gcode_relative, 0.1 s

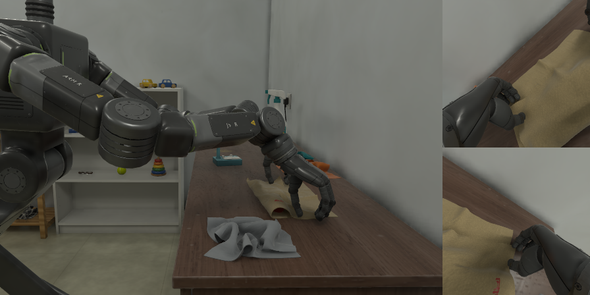R 667 -200 818, 2 0 -100, 98 -21 2, 26, tips 15 26 125, 21 67 125, 4 67 125, -12 68 122, -28 70 109. L 652 63 818, 2 -1 -100, -100 10 -2, 31, tips 15 -24 124, 21 -69 125, 4 -70 125, -13 -71 122, -27 -72 109. Base. Camera 429 -964 1108, 5 98 -18, 100 -4 1

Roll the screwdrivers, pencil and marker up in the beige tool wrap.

T1 G91 G1 X0.0 Y0.0 Z-1.7
